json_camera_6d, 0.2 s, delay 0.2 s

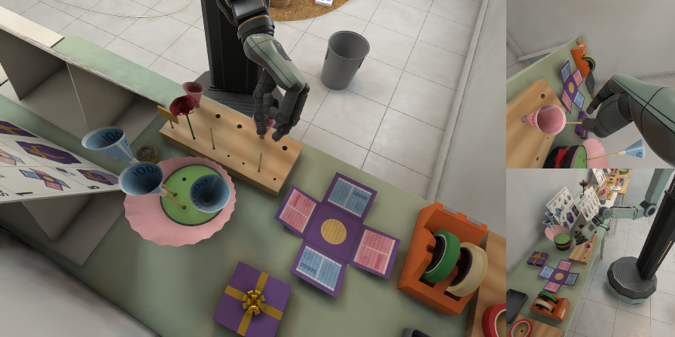R 33 -76 555, -26 89 39, 86 40 -33, 3, tips 19 40 148, 21 72 150, 8 53 89, -14 48 80. Camera 1369, 4 -46 -89
{"arm": {"position": [0.033, -0.076, 0.555], "rotation": [0.447, -0.244, 0.861, 0.856, 0.395, -0.333], "gripper": 0.003, "thumb": [0.019, 0.040, 0.148], "index": [0.021, 0.072, 0.150], "middle": [0.008, 0.053, 0.089], "ring": [-0.014, 0.048, 0.080]}}

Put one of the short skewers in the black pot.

{"arm": {"position": [0.032, -0.060, 0.560], "rotation": [0.583, -0.127, 0.803, 0.708, 0.565, -0.424], "gripper": 0.003, "thumb": [0.019, 0.040, 0.148], "index": [0.021, 0.072, 0.150], "middle": [0.008, 0.052, 0.088], "ring": [-0.014, 0.048, 0.079]}}
